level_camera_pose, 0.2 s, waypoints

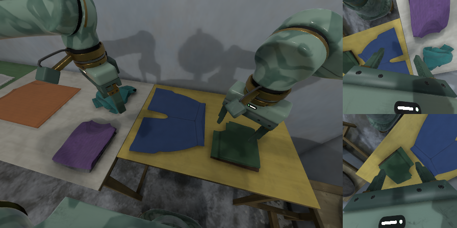R 179 288 185, 0 100 -1, -73 1 68, 81. L -173 254 259, 0 100 0, -74 0 68, 81. Base. Camera 1264, 0 77 63, 100 0 0
R545572296500600499427501568081 L457564315500600500426500568081 B500500500

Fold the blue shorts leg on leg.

R542577298500600499439501579075 L458570313500600500439500579075
